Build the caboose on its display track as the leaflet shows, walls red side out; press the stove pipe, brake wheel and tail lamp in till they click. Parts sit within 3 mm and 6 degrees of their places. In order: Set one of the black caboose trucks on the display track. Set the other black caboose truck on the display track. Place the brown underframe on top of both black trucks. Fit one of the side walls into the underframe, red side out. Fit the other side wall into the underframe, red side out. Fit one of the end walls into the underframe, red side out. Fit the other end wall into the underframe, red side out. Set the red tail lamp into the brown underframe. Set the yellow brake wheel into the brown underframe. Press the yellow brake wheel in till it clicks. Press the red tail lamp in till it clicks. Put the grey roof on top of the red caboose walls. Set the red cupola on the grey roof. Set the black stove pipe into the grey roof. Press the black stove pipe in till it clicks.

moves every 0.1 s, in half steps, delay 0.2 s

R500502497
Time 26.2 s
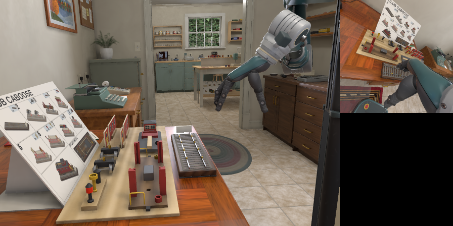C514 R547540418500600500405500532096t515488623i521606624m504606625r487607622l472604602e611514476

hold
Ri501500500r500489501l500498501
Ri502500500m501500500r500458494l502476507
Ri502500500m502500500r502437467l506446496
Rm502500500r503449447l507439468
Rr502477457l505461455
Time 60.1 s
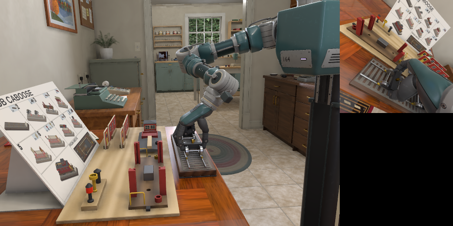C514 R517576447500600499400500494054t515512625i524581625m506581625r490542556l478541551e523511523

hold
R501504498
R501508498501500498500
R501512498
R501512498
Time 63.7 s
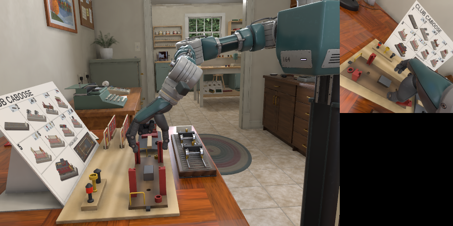C514 R485566418501600500400501494065t515507625i524587626m507587625r490540566l478539560e522505497

R501522498e495502525
Re494498526
hold
hold
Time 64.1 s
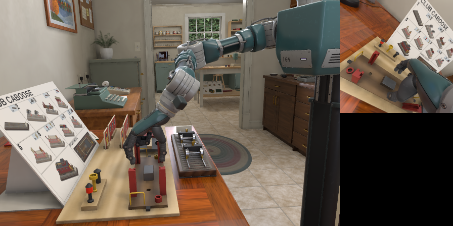C514 R483573417501600500400501494065t515507625i524587626m507587625r490540566l478539560e523508495

hold
hold
R503514497t500505500i500495500m500494500
R503528497t500510500i500489500m500489500
R504540495t500503500i500499500m500499500
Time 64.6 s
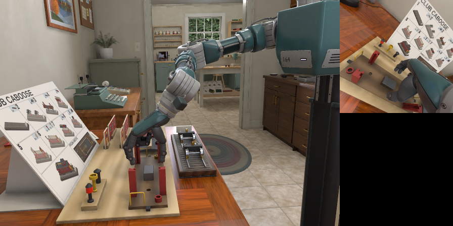C514 R483573417501600500400501494065t515507625i524587626m507587625r490540566l478539560e523508495

R503542497t500509499i500497499m500496499r500500498l501500498
R503536497t500502500i500497500m500497500r500499500l501500500
R501524498t500503500
R503512497t500503500m500498500r500500501
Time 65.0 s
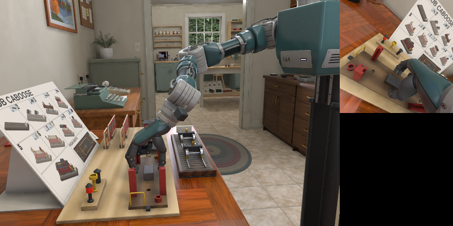C514 R484581416501600500400501494050t515516624i524580625m507580625r490540565l479539559e524512494

Rt500512498i499495499m500495499r500501498l500500498
Rt500501500i500499500m500499500r500501500l499500500
Rt500497500m500501500
Rr500500501l500500501
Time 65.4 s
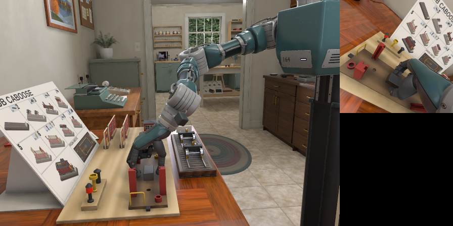C514 R484583416501600500400501494037t515523624i523575625m506575625r490540565l479539559e525514493

Rt500504500i500495500m500495500
Rt500505500m500495500
Ri500494500
Rt500504500i500495500m500495500
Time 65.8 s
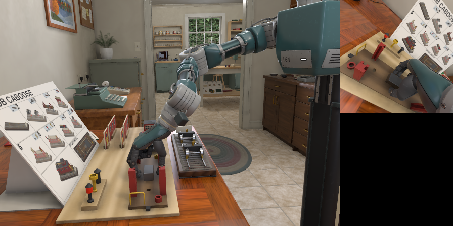C514 R484583416501600500400501494038t515520624i524573626m506573625r490541566l479539559e525514493

Ri500495500
Rt500504500i500494500m500495500
Rt500504500i500499500m500495500
Rt500504500m500495500
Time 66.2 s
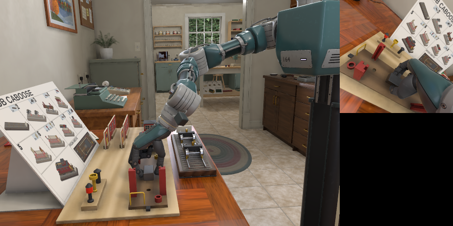C514 R484583416501600500400501494029t515525624i524568626m506568625r490541566l479539559e525514493

Rt500505499i499495499m500498499
Rt501513496i499490497m499494497r500500498l500500498
Rt502522493i498486496m499490495r500500497l501500497
Rt502523492m499489495
Ri498486496m500489496r500500497l501501497
Rr500500497
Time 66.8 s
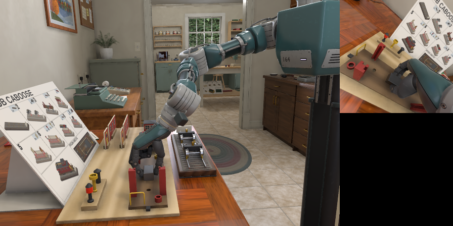C514 R484583416501600500400501494023t515528624i524565625m506566625r490540564l479539557e525514493

Rl500500498
Rr500500497l500500498
hold
Rl501498500
hold
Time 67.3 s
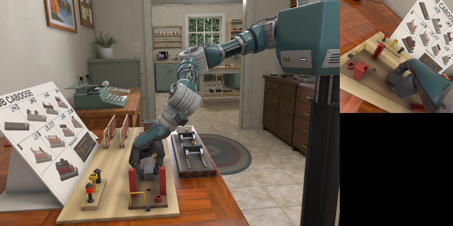C514 R484583416500600500400500494023t515528624i524565626m507566625r490540560l479540554e525514493

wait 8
R501486498
R501466498e484468534
R498432499e481454539
R503410503e478442544
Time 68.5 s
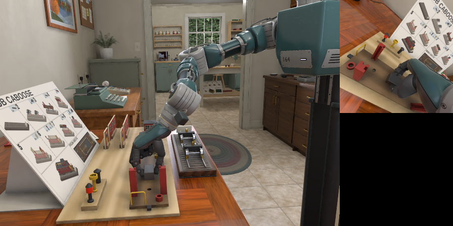C514 R484581416501600500400501494023t515528624i524565626m507566625r491540559l479538554e525513493

R516402524e476440569
R534414550e478448591
R553448576e483462614
R565478591
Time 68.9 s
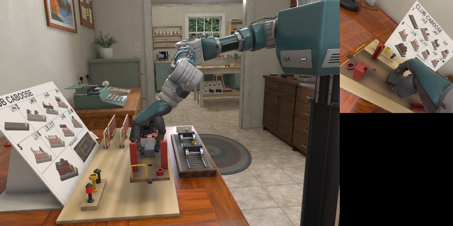C514 R486564419500600500400500494023t515528624i524565626m507566625r491540559l479538554e522504497

R571500599
R568500599
R569502598e515488625
R568502596e522488623
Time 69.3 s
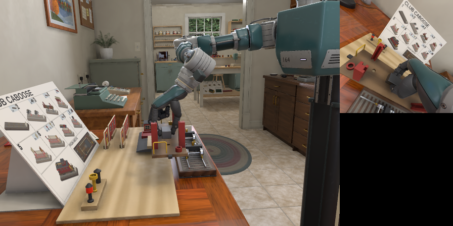C514 R498559438500600499400499494023t515528624i524565626m507565625r491540559l479538554e520501516

R564502588e527490617
R556504576e529490608
R545510559
R532518543
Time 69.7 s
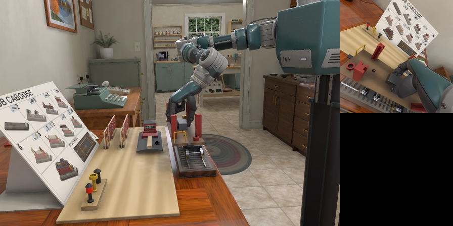C514 R511559457499600499400499494023t515528624i524565626m507565625r491540559l479538554e523500534

R519522524
R509522511500500497500
R504514501
R501506498501500498500
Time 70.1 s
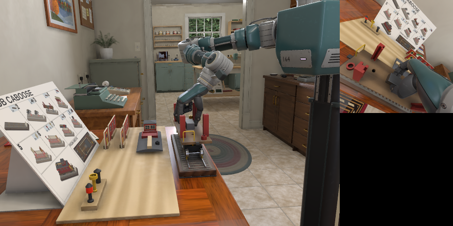C514 R516562465500600500400500494023t515528624i524565626m507565625r491540559l479538554e525502542

R503500497
hold
hold
hold
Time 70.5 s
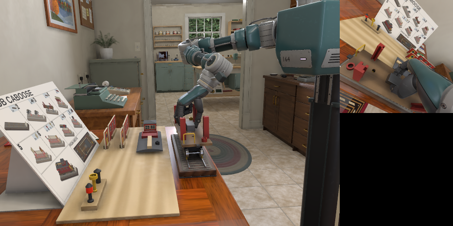C514 R516564465501600500400501494023t515528624i524565626m507565625r491540559l479538554e526502543

R500504497
R500510497500502503500
R500512497
R500508497500502503500
R500504497
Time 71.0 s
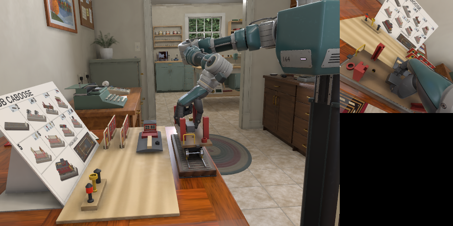C514 R516564465500600500400500494023t515528624i524565626m507565625r491540559l479538554e526503542

hold
hold
hold
hold
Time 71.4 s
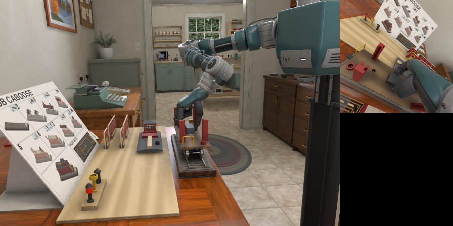C514 R516566464499600500400499495023t515528624i524565626m507565625r491540559l479538554e526504542

R501504498
R502508501
R502514501500502500500
R501514498
R503514497
R503510497
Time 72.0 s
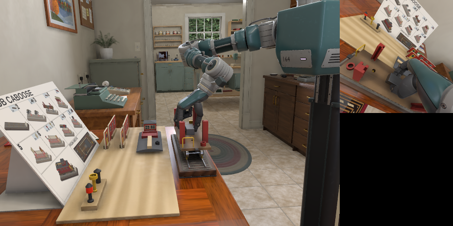C514 R516567465499600500400499495023t515528624i524565626m507565625r491540559l479538554e526505542

R501506498
R501502498
hold
hold
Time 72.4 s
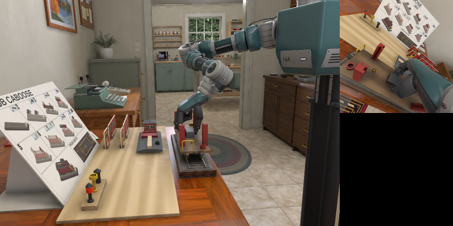C514 R516569465499600500400499496023t515528624i524565626m507565625r491540559l479538554e526506542

hold
R501502498t501512497i499493498m500495498
Rt500499500i500499500m500499500
Ri500501500m500501500
Rt500499500i500502500m500502500
Rt500499500i500502500m500502500
Rt500498500i500503500m500503500
R501504498t500494500i500507500m500506500r500500502l500500501
Rt500495500i500506500l500500503
Rt500497500r499501504
Rm499501500r499500504
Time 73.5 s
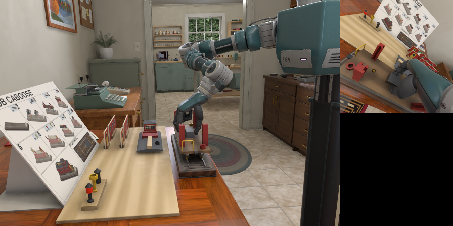C514 R516569465499600500400499496032t515523624i524570626m507570625r491540559l479538554e526506542

R501494498t500503500i500497499m499499500r500500505l500501503
R501480498t501511499i499493499m499495499r500500502l500501501
R501454498t500501500i500498500m500499500r500500502l500501502e508460541
R501428498t500508498i500495499m500496499r500500499l500501500e506444542
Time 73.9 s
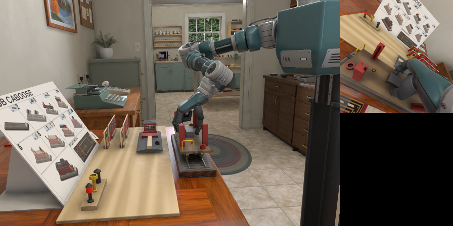C514 R516569465499600500400499496038t515521624i524573626m506573625r490540564l479538558e526506542

R488414508t499498500i500501500m500500501r500500501l500500501
R467418527
R443442549t500496501
R426476563
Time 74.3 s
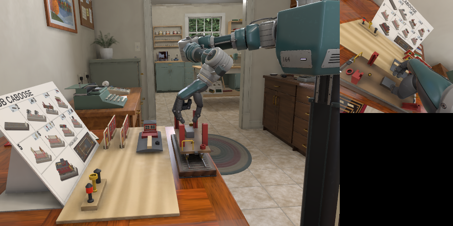C514 R515559465499600499400499496027t515527623i524568625m506570625r490540565l479539559e525499543

R417504571500498500500
R413516573e562484594
R414518574e559490582
R415516572500500500500e554494569
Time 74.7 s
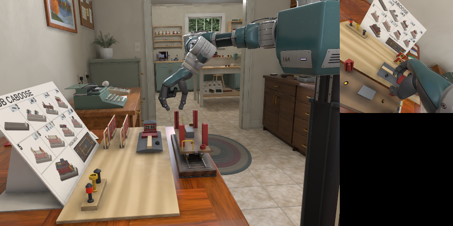C514 R501549477499600500400499495031t515524624i523570625m506570626r490540566l478539559e532494557

R417518574e549496560
R414518574
R414518574
R415518572
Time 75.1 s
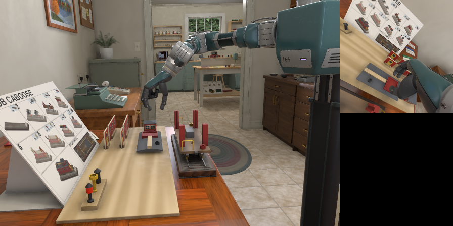C514 R484553493500600500400500495031t515524624i523570625m506570626r490540566l478539559e539492567

R415516572502498501500
R417516571
R423518566
R434522557e503502503
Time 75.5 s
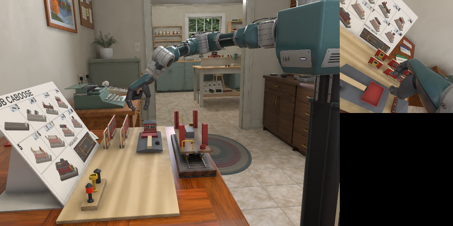C514 R466556508500600500400500494031t515524624i523570625m506571626r490540566l478539559e542493570

R451528542e498502499
R470536527
R487538512
R497532503
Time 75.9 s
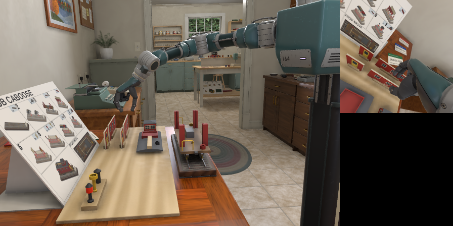C514 R452560520500600500400500493031t515524624i523570625m506571626r490540566l478539559e541494569

R503520497
R504510495
hold
hold
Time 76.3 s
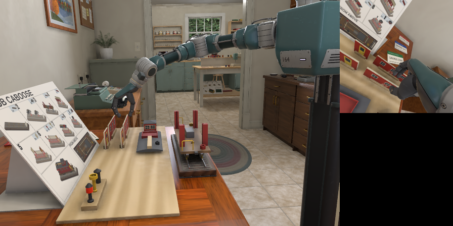C514 R450566522500600500400500494031t515524624i523570625m506570626r490540566l478539559e540496568

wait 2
R505514497t500501500i500499500m500499499
R508530496t500506499i500498500m500496499r500500499
R508544496500500497500t500502500i500499500m500497500r500499500
R507548495t500503500i500499500m500499500r500500499
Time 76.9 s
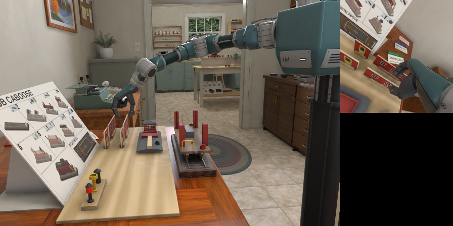C514 R450567522500600500400500494031t515524624i523570625m506570625r490540566l478539559e539496567

R505538497t501511498i500494499m500495499r500500498l500501498
R505526497t500499500i501500500m500499500r500501500l501500500
R504512498t500507498i500496499m500495498r500500499l501500499
Rt499494502i500501501m500502501r500500501l500500501
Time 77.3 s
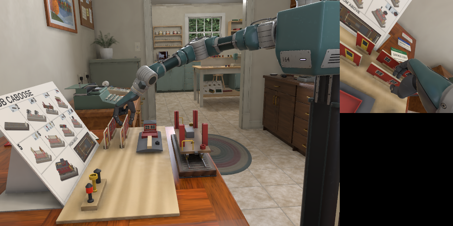C514 R450576522501600500400501494022t515530624i523567625m506567625r490540565l478539559e539500566

Rt500496501r500500501l500500501
hold
Rt500498500
Rt500505500i500494500m500495500
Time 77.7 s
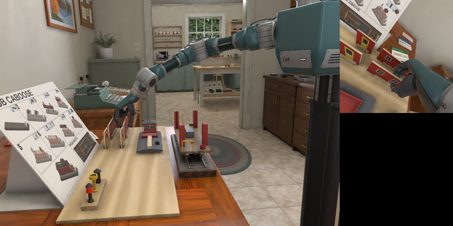C514 R450577522501600500400501494020t515531624i524565625m506565625r490540565l479539559e539500565

Rt500505500
Ri500494500m500494500
Rt500504500i500494500m500495500
Ri500494500m500495500
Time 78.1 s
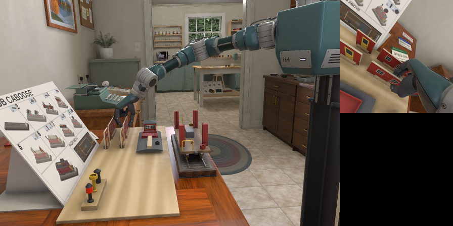C514 R450577522501600500400501494017t515531624i524562626m506563626r490540566l479539560e539500565

Rt500504500i500493499m500494499
Rt500504500i500493499m500494499
Rt500504500m500495500
Rt500499500i499500500m500496500
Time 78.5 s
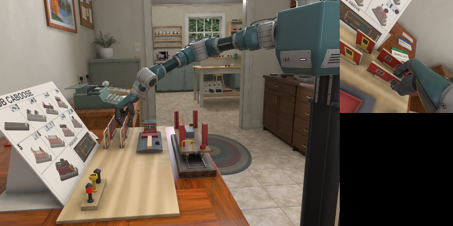C514 R450577522501600500400501494006t515535624i524555626m506557625r490540566l479539560e539500565

Rt501510496i498496498m500497498r500500499l500500499
R505502497t502521492i497491496m500493495r500500497l500500497
Rt503529487i497487494m499490493l501500497
Rt503526488r500500497
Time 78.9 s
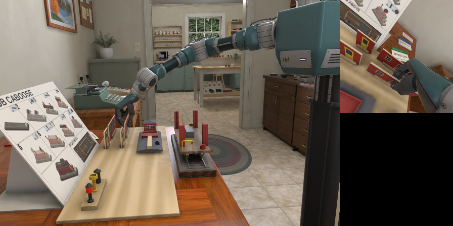C514 R450577522501600500400501494002t515535624i523553625m506552625r490540566l479539560e539500565

Rt503526489i497486494m499489494r500500497l501501497
hold
Rr500500497
Rr500500497l500500498
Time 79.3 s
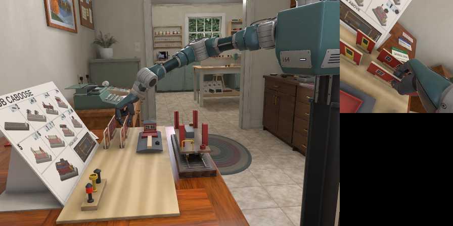C514 R450577522501600500400501494000t515538624i523552625m506553624r490540562l479539556e539500565

hold
Rr500501497l500500498
hold
R507500495
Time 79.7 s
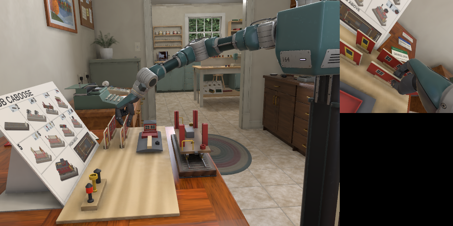C514 R450577522501600499400501494000t515538624i523553625m507553624r490540559l479540553e539500566

Rm498488493r499501499l500501499
hold
hold
Rr500501499l501498502
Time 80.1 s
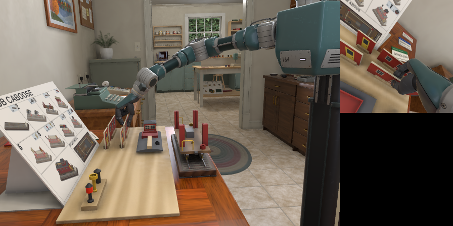C514 R450577521501600499400501494000t515538624i523553625m506553624r490542557l479541552e539500566

hold
hold
Rl501499502
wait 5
R506486500
R506468500
R504438498e514472520
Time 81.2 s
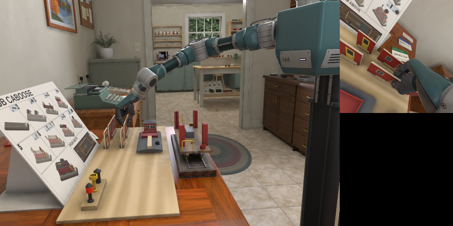C514 R450577521501600499400501494000t515538624i523553625m505553624r490543556l479538554e539500566

R504416495e518464523
R505394494e515456523
R513394490
R532400475
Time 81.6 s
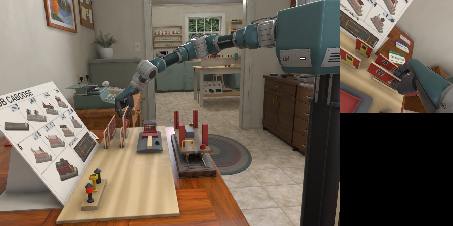C514 R450566522500600499400500494000t515538624i523553625m505553624r490543556l479538554e540496568

R556418458
R577448440502500501500
R589474431
R594492425503500500500
